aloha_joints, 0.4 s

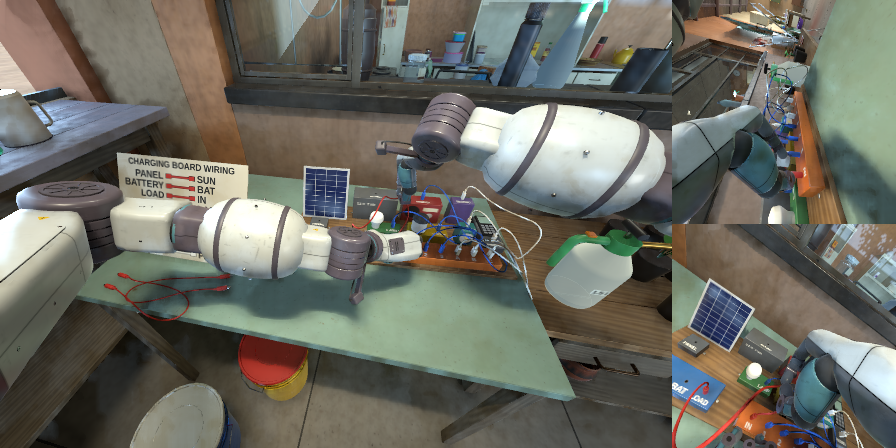R joints 114 41 -82 109 53 -81 68, 776 -88 213, 0 0 -100, 100 0 0, 0, tips 24 48 134, 28 64 136, 9 56 79. L joints 106 36 -100 118 6 -42 29, 711 -91 97, 73 -5 -68, -14 96 -23, 12, tips 22 -35 153, 23 -81 155, 8 -54 93. Torso joints 405. Base. Camera 230 12 584, 75 10 -66, 14 -99 0
[1.851, 0.630, -1.741, 2.066, 0.105, -0.740, 0.499, 0.10, 0.022, -0.035, 0.153, 0.023, -0.081, 0.155, 0.008, -0.054, 0.093, 1.990, 0.723, -1.428, 1.908, 0.929, -1.420, 1.190, 0.00, 0.024, 0.048, 0.134, 0.028, 0.064, 0.136, 0.009, 0.056, 0.079, 0.405, 0.000, 0.000, 0.000]

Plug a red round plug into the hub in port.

[1.856, 0.645, -1.739, 2.169, 0.105, -0.828, 0.506, 0.10, 0.022, -0.035, 0.153, 0.024, -0.081, 0.155, 0.008, -0.054, 0.093, 1.977, 0.730, -1.430, 1.871, 0.921, -1.386, 1.158, 0.00, 0.025, 0.054, 0.131, 0.029, 0.060, 0.133, 0.009, 0.055, 0.080, 0.405, 0.000, 0.000, 0.000]
